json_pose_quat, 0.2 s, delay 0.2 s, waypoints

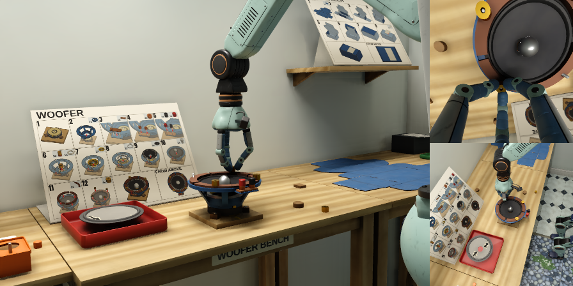R 521 84 114, 0 0 -100, 73 68 0, 11, tips 0 -13 146, 12 5 146, -11 9 147. Base. Camera -349 746 321, 81 -57 -14, -58 -82 -3
{"arm": {"position": [0.521, 0.084, 0.114], "rotation": [0.001, 0.398, 0.917, 0.001], "gripper": 0.011, "thumb": [0.000, -0.013, 0.146], "index": [0.012, 0.005, 0.146], "middle": [-0.011, 0.009, 0.147]}, "base": [0.000, 0.000, 0.000]}

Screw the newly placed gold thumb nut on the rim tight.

{"arm": {"position": [0.521, 0.083, 0.114], "rotation": [0.002, 0.741, 0.672, 0.000], "gripper": 0.000, "thumb": [0.000, -0.005, 0.143], "index": [0.000, 0.002, 0.140], "middle": [0.000, -0.001, 0.140]}}
